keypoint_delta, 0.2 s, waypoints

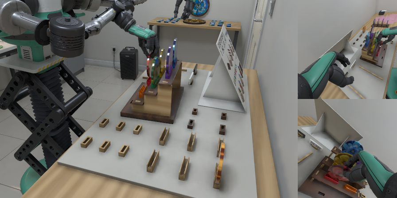R 11 299 978, 20 98 -6, 94 -21 -25, 3, tips 14 35 124, 23 52 126, 6 54 124, -10 43 56, -22 42 51. L 158 186 1271, -31 92 -23, -60 0 80, 40, tips 15 -19 125, 23 -74 125, 6 -74 125, -10 -40 66, -22 -39 59. Base. Camera 501, 0 46 89, 100 -1 0

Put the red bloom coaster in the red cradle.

R502502504502500499494502500t503520493i499490495m499492496r500500500l500500500 L500500500497500504503500497t500500500r500500500l500500500 B500500500
